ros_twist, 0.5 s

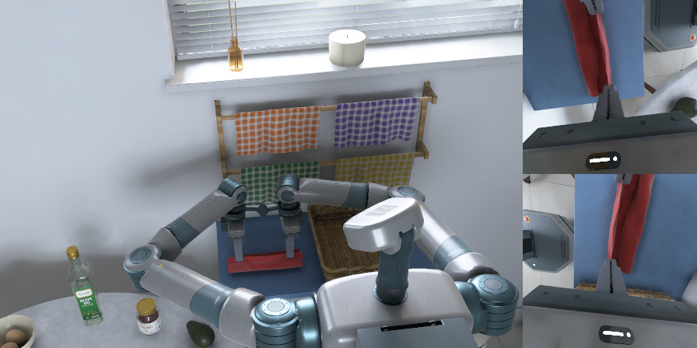R 597 146 74, 0 0 -100, 100 0 0, 2. L 596 309 82, 0 0 -100, -100 0 0, 2. Base. Camera -752 311 1364, 81 -5 -58, -10 -99 -5

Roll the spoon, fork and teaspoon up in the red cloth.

right_twist: {linear: {x: 0.070, y: 0.000, z: -0.004}, angular: {x: -0.01, y: -0.01, z: -0.01}}
right_gripper: {position: 0.005}
left_twist: {linear: {x: 0.075, y: -0.001, z: -0.002}, angular: {x: 0.00, y: 0.00, z: 0.00}}
left_gripper: {position: 0.000}
cmd_vel: {linear: {x: 0.000, y: 0.000}, angular: {z: 0.000}}
